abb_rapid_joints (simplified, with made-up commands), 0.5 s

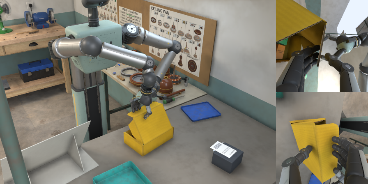R joints 110 -1 -121 78 -68 39 -18, 505 15 1004, -24 -3 -97, -97 -8 25, 55, tips 0 -37 145, 23 35 146, 0 36 147, -23 36 146. L joints 49 65 -114 123 47 7 -136, 458 99 1001, 66 -75 3, -4 0 100, 14, tips 0 17 145, 23 -13 147, 0 -15 146, -23 -17 147. Torso joints 787. Base. Camera 1515 -747 1834, -70 52 -48, 59 80 0
T_ROB_R: MoveAbsJ [109.5,-1.4,-120.7,78.1,-68.1,38.7,-17.5], v10, fine, tool0;
T_ROB_R: g_MoveTo 55.3;
T_ROB_R: Set_thumb [0.0,-36.7,144.8];
T_ROB_R: Set_index [23.0,35.4,146.2];
T_ROB_R: Set_middle [0.0,36.3,146.6];
T_ROB_R: Set_ring [-23.0,36.3,146.4];
T_ROB_L: MoveAbsJ [48.7,64.8,-113.6,122.9,46.6,7.0,-136.1], v10, fine, tool0;
T_ROB_L: g_MoveTo 13.5;
T_ROB_L: Set_thumb [0.0,16.6,144.6];
T_ROB_L: Set_index [23.0,-13.1,146.7];
T_ROB_L: Set_middle [0.0,-14.7,146.4];
T_ROB_L: Set_ring [-23.0,-16.7,147.4];
Set_torso [787.4];
Set_base [0.0,0.0,0.0];

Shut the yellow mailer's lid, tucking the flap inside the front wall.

T_ROB_R: MoveAbsJ [109.5,-0.4,-120.1,80.1,-67.4,36.5,-16.2], v20, fine, tool0;
T_ROB_R: g_MoveTo 55.1;
T_ROB_R: Set_thumb [0.0,-37.6,144.8];
T_ROB_R: Set_index [23.0,35.2,146.2];
T_ROB_R: Set_middle [0.0,34.9,146.6];
T_ROB_R: Set_ring [-23.0,35.3,146.5];
T_ROB_L: MoveAbsJ [50.4,80.4,-115.1,128.2,37.8,14.2,-135.2], v200, fine, tool0;
T_ROB_L: g_MoveTo 56.5;
T_ROB_L: Set_thumb [0.0,39.4,144.8];
T_ROB_L: Set_index [23.0,-36.3,146.8];
T_ROB_L: Set_middle [0.0,-37.5,147.0];
T_ROB_L: Set_ring [-23.0,-36.9,146.3];
Set_base [0.1,0.0,0.0];
